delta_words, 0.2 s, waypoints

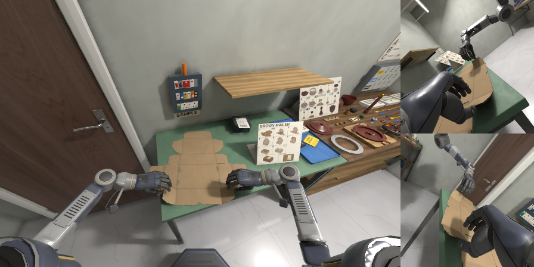R 155 610 281, -42 90 6, -90 -43 13, 29, tips 15 25 124, 21 70 125, 4 69 125, -12 70 122, -28 72 109. L -166 609 272, 42 90 9, -88 43 -19, 29, tips 16 -25 124, 21 -69 125, 4 -70 125, -12 -70 122, -28 -72 109. Base. Head 0 43. Camera 668, 0 68 73, 100 0 0

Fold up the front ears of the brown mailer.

R left 16 down 12 tipaway 0 open 1t500499501i500500500m500500500r500500500l500500500 L right 16 down 13 away 1 tipaway 0 open 1t500501500i500500499r500500500l500500500 B500500500
